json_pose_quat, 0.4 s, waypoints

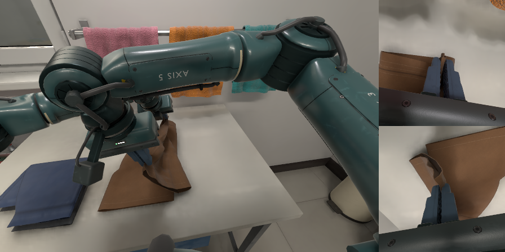R 352 50 929, 20 -18 -96, 3 98 -18, 2. L 628 11 864, 56 -21 -80, -11 -98 18, 7. Base. Camera 115 -13 1193, 79 -12 -60, -15 -99 0
{"right": {"position": [0.352, 0.050, 0.929], "rotation": [0.102, 0.004, 0.991, -0.092], "gripper": 0.002}, "left": {"position": [0.628, 0.011, 0.864], "rotation": [0.104, 0.948, -0.024, 0.301], "gripper": 0.007}, "base": [0.000, 0.000, 0.000]}

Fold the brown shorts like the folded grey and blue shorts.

{"right": {"position": [0.351, 0.094, 0.895], "rotation": [0.100, 0.006, 0.988, -0.118]}, "left": {"position": [0.627, 0.033, 0.846], "rotation": [0.141, 0.943, -0.035, 0.299]}}
